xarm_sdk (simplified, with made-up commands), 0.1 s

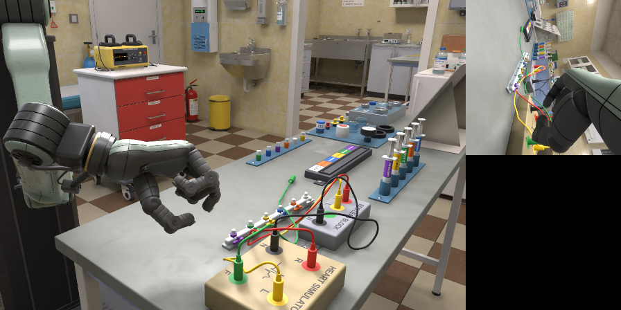R 665 21 93, 71 18 -68, 3 96 29, 9, tips 22 36 129, 23 77 131, 8 52 90, -13 48 80. Base. Camera 1053 -318 375, -66 68 -33, 72 70 1
arm.set_servo_cartesian([664.6, 20.5, 93.2, 157.1, 42.7, 162.0])
arm.set_gripper_position(66)
arm.move_thumb(22.2, 36.4, 128.8)
arm.move_index(23.4, 76.7, 130.5)
arm.move_middle(8.0, 52.2, 89.6)
arm.move_ring(-13.5, 48.3, 79.8)
base.move(0.0, 0.0, 0.0)

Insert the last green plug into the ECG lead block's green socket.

arm.set_servo_cartesian([642.8, 45.0, 100.0, 157.9, 31.8, 160.0])
arm.set_gripper_position(65)
arm.move_thumb(22.1, 36.5, 128.8)
arm.move_index(23.4, 76.4, 130.5)
arm.move_middle(8.0, 52.3, 89.8)
arm.move_ring(-13.5, 48.3, 79.9)
